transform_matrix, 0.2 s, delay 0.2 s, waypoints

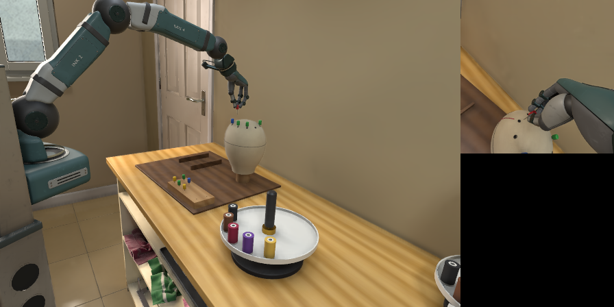R 677 -290 1110, -1 0 -100, 90 -44 0, 2, tips 15 38 124, 24 55 125, 6 56 125. Camera -417 -800 1308, 85 42 -32, 45 -89 3
matrix: 0.441 0.897 -0.005 0.677 0.897 -0.441 -0.001 -0.290 -0.003 -0.004 -1.000 1.110; gripper: 0.002; thumb: 0.015 0.038 0.124; index: 0.024 0.055 0.125; middle: 0.006 0.056 0.125

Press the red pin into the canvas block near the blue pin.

matrix: 0.443 0.897 -0.002 0.677 0.897 -0.443 -0.003 -0.290 -0.004 -0.001 -1.000 1.107; gripper: 0.000; thumb: 0.016 0.049 0.120; index: 0.023 0.049 0.123; middle: 0.006 0.051 0.122
